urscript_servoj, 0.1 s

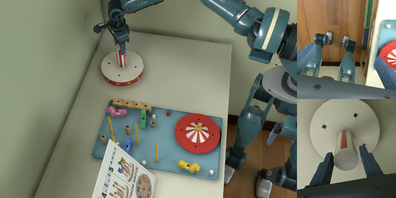R joints 66 115 -98 61 -67 70 -22, 69 -774 933, -2 -1 -100, -60 -80 2, 48. L joints 100 8 -86 102 -79 93 -85, 349 -47 1061, 0 0 -100, 0 -100 0, 110. Torso joints 417. Base. Camera 877 -272 1870, -53 -24 -82, -40 91 -1
servoj([1.1496, 2.0127, -1.7083, 1.0690, -1.1694, 1.2192, -0.3824]) # right
rq_move(144) # right
servoj([1.7428, 0.1421, -1.4953, 1.7848, -1.3829, 1.6310, -1.4868]) # left
rq_move(0) # left
set_torso([0.417])
set_base([0.000, 0.000, 0.0000])

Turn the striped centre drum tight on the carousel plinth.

servoj([1.1909, 2.0178, -1.7163, 1.0723, -1.2006, 1.2315, -0.8377]) # right
set_base([0.000, 0.000, 0.0002])
